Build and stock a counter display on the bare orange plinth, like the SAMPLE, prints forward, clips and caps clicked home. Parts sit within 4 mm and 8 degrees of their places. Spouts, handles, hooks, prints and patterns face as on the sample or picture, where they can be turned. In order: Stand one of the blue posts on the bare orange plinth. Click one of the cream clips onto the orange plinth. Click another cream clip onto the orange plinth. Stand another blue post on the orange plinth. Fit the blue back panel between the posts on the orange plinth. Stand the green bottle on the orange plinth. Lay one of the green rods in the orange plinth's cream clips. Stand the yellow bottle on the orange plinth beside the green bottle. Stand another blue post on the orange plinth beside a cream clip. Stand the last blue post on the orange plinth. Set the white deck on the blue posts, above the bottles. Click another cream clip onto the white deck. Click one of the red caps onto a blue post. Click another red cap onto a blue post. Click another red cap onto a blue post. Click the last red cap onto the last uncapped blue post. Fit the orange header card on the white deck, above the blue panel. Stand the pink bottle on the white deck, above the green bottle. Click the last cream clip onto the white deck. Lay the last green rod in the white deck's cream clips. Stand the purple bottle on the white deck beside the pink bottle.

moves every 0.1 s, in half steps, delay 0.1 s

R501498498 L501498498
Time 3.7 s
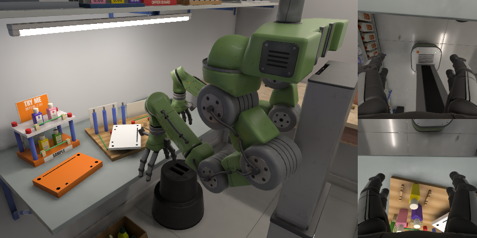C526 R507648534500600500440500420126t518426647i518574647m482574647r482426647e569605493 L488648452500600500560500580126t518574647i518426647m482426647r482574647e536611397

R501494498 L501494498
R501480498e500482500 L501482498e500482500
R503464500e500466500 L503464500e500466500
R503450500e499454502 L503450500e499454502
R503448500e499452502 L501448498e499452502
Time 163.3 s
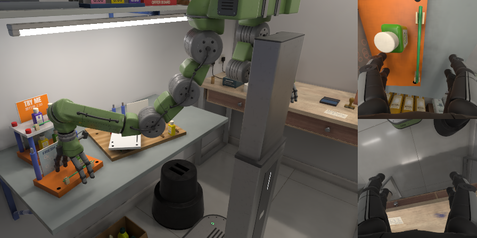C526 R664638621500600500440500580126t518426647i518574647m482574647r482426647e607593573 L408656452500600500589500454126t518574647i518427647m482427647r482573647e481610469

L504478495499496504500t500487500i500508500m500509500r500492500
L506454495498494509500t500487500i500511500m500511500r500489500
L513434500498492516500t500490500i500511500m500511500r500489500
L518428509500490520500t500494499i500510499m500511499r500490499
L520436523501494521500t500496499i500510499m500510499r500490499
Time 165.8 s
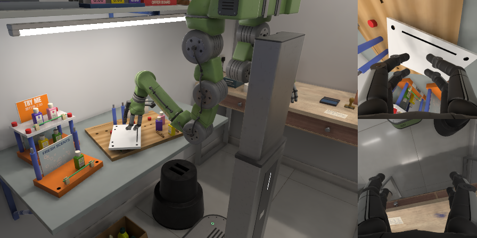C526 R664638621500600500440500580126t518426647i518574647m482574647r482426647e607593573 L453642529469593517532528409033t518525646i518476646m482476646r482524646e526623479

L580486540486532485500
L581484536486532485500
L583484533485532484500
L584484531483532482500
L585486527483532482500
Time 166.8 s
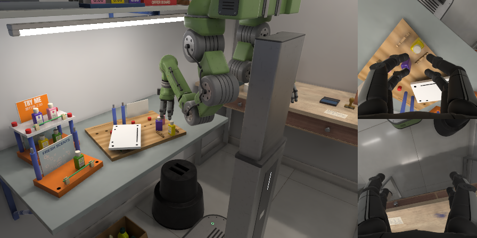C526 R664638621500600500440500580126t518426647i518574647m482574647r482426647e607594573 L493638544499600500486500401034t518525646i518475646m482475646r482524646e525603480

Le500504500
hold
hold
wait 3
L498500496
hold
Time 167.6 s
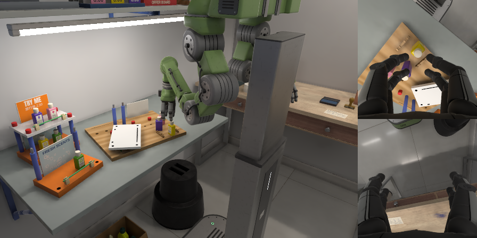C526 R664638622500600500440500580126t518426647i518574647m482574647r482426647e607594573 L494639545500600500486500401034t518525646i518475646m482475646r482524646e525603480

hold
hold
L500514497501498498500i500501500r500499500
L500526497501496498500t500496499i500506499m500506499r500494499e503510492
L498530499t500498500i500502500m500501500r500498500e504508491
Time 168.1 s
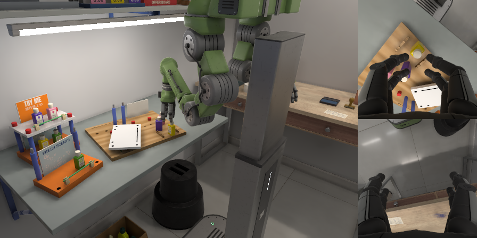C526 R664638621500600500440500580126t518426647i518574647m482574647r482426647e607594573 L494642544500600500487500401032t518525646i518476646m482476646r482523646e526605479

L498528499i500502500m500502500r500498500e504506491
L500518497t500495499i500506498m500506498r500494498e502506494
L500506497t500499500i500501500m500501500r500499500e502502497
Lt500496499i500506499m500506499r500494499e501500498
Lt500502501i500497502m500497502r500504502
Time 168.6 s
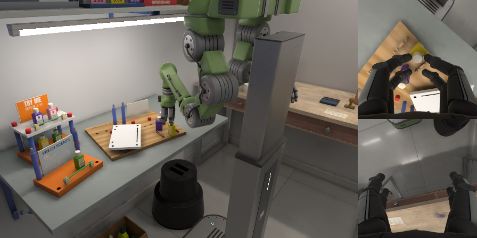C526 R664638621500600500440500580126t518426647i518574647m482574647r482426647e607594573 L493646544500600500488500401022t518520646i518482645m482481645r482518645e526605478

Lt500499501i500500501m500500501r500500501
Lt500494501i500503501m500502501r500497501
Lt500491500m500504500
Lt500495500i500505500m500505500r500495500
Lt500500499i500501500m500505500r500495500
Lt500501499m500505500
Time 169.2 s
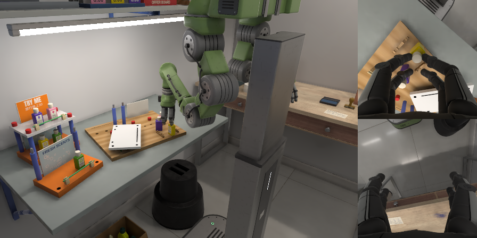C526 R664638621500600500440500580126t518426647i518574647m482574647r482426647e607594573 L494646544500600500488500401017t518516647i518483647m482485646r482514647e526605478

Lt500495498i500505498m500503498r500496498
Lt500489496i500513495m500510495r500490495
Lt500484494i500521491m500516492r500483491
Lt500484494i500523490m500516493r500484492
Lm500512495
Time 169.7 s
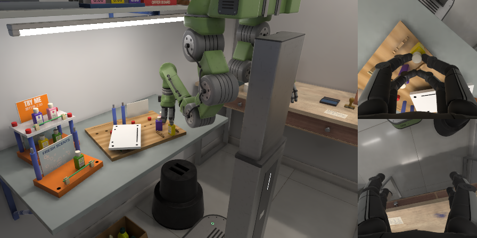C526 R664638622500600500440500580126t518426647i518574647m482574647r482426647e607594573 L494646544500600500488500401013t518513646i518484646m482494643r482505643e526605478

Lm500511495r500489495
hold
hold
L494484498500498500500
L485470496500496500500
L462462494498488499500
